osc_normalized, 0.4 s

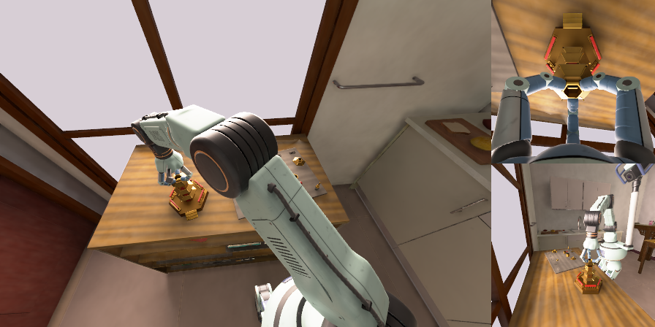R 451 431 167, -1 0 -100, 29 96 0, 24, tips 0 -21 131, 17 10 131, -17 10 131. Base. Head -6 50. Camera 47 202 715, 64 -7 -77, -11 -99 0

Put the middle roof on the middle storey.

[0.000, -0.002, -0.013, 0.000, 0.000, 0.000, 0.87, 0.000, 0.000, 0.000, 0.000, 0.000, 0.000, 0.000, 0.000, 0.000, 0.000, 0.000, 0.000, 0.000, 0.000]
